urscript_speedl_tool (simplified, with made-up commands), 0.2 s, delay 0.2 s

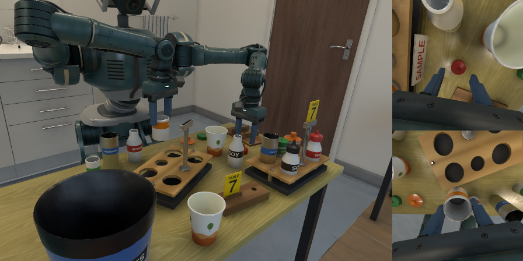R -96 287 796, 0 100 0, -56 -1 -83, 53. L 193 375 885, 0 100 -1, -69 1 72, 52. Base. Camera 1155, 2 37 93, 100 -5 0

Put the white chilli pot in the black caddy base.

right: speedl(in_tool([0.087, -0.024, 0.042, 0.00, 0.02, 1.16]), a=5)
right: rq_move(158)
left: speedl(in_tool([0.000, 0.000, 0.000, 0.00, 0.00, 0.00]), a=5)
left: rq_move(134)
set_base([0.000, 0.000, 0.00])
